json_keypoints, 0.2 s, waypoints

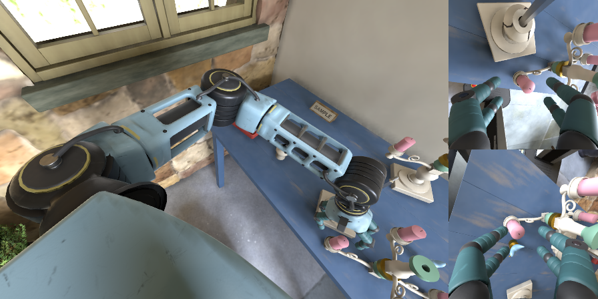R 410 -426 930, -5 36 -93, -15 92 36, 47, tips 19 -32 131, 19 31 131, -19 31 131, -19 -31 131. L 381 -140 925, 4 -34 -94, -3 -94 34, 70, tips 19 43 131, 19 -43 131, -19 -43 131, -19 43 131. Base. Camera 111 42 1422, 46 36 -81, 61 -79 0
{"right": {"points": [416.1, -469.5, 1041.7, 414.9, -457.2, 917.7, 404.9, -395.8, 941.9], "thumb": [18.6, -31.7, 131.4], "index": [18.6, 31.3, 131.3], "middle": [-18.6, 31.0, 131.1], "ring": [-18.6, -31.0, 130.7]}, "left": {"points": [376.2, -98.7, 1038.1, 379.7, -181.8, 940.7, 382.1, -97.7, 910.1], "thumb": [18.5, 43.1, 130.6], "index": [18.6, -42.7, 131.0], "middle": [-18.6, -42.7, 131.1], "ring": [-18.6, 43.2, 131.0]}, "base": [0.0, 0.0, 0.000]}

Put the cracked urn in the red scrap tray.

{"right": {"points": [417.0, -471.3, 1046.9, 414.9, -457.1, 923.1, 404.9, -395.9, 948.5], "thumb": [18.7, -31.6, 131.5], "index": [18.6, 31.2, 131.4], "middle": [-18.6, 31.1, 131.4], "ring": [-18.6, -32.5, 130.6]}, "left": {"points": [405.6, -55.0, 1039.1, 389.9, -132.5, 938.2, 426.2, -54.0, 912.6], "thumb": [18.5, 43.4, 130.6], "index": [18.6, -43.2, 131.0], "middle": [-18.6, -43.2, 131.1], "ring": [-18.6, 43.7, 130.9]}, "base": [0.0, -0.1, 0.000]}
